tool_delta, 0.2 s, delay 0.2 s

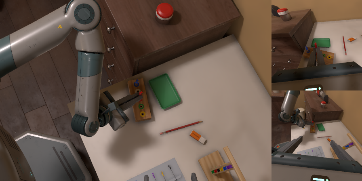R 175 1057 61, -4 65 76, 100 1 5, 128. L 93 1244 365, 68 53 51, 60 0 -80, 5. Camera 1323, 7 95 30, 100 -7 0

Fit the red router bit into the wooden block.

R501500500500500500500 L483500512499504500495
